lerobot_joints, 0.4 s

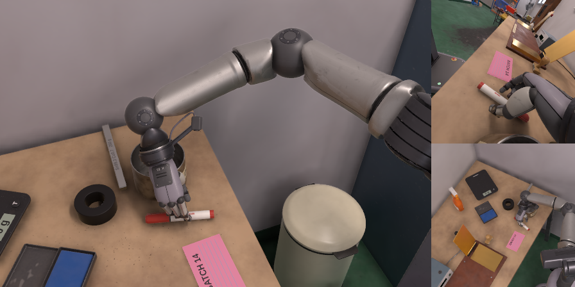R joints 122 89 44 81 -51 -82 -71, 358 -404 787, -31 8 -95, 47 88 -8, 19, tips 12 17 105, 13 61 105, 5 37 63, -8 34 56. Torso joints 661. Camera 615 81 1525, -39 -58 -72, -83 55 0
{"j1.pos": 121.8, "j2.pos": 89.4, "j3.pos": 44.0, "j4.pos": 81.4, "j5.pos": -50.7, "j6.pos": -81.5, "j7.pos": -70.8, "grip.pos": 24, "thumb_x.pos": 12.3, "thumb_y.pos": 17.0, "thumb_z.pos": 104.6, "index_x.pos": 12.7, "index_y.pos": 61.5, "index_z.pos": 105.1, "middle_x.pos": 5.4, "middle_y.pos": 36.6, "middle_z.pos": 62.7, "ring_x.pos": -8.3, "ring_y.pos": 33.7, "ring_z.pos": 55.5, "t1.pos": 660.6}

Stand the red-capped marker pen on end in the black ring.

{"j1.pos": 119.6, "j2.pos": 85.8, "j3.pos": 42.1, "j4.pos": 77.1, "j5.pos": -42.7, "j6.pos": -79.5, "j7.pos": -76.4, "grip.pos": 24, "thumb_x.pos": 12.3, "thumb_y.pos": 17.2, "thumb_z.pos": 104.6, "index_x.pos": 12.6, "index_y.pos": 61.4, "index_z.pos": 105.1, "middle_x.pos": 5.3, "middle_y.pos": 36.6, "middle_z.pos": 62.8, "ring_x.pos": -8.3, "ring_y.pos": 33.7, "ring_z.pos": 55.6, "t1.pos": 660.6}
